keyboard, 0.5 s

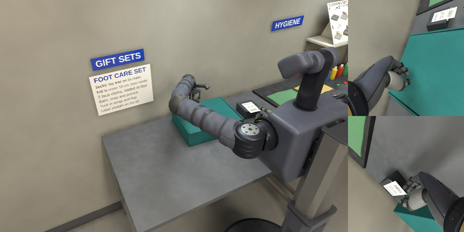R 515 903 1287, -47 0 88, 18 98 10, 29, tips 15 25 124, 21 69 126, 4 69 126, -12 69 122, -27 72 109. L 105 825 1273, -2 100 -7, -38 -7 -92, 5, tips 15 -39 123, 21 -58 125, 4 -58 125, -12 -59 122, -28 -61 109. Base. Camera 1809, -2 58 81, 100 3 0

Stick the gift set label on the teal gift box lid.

R> f29 w6 k4 e9 j10 L> a7 f3 w8 k1 e2 x5 thumb 0 -8 -3 index 0 4 -2 middle 0 2 -1
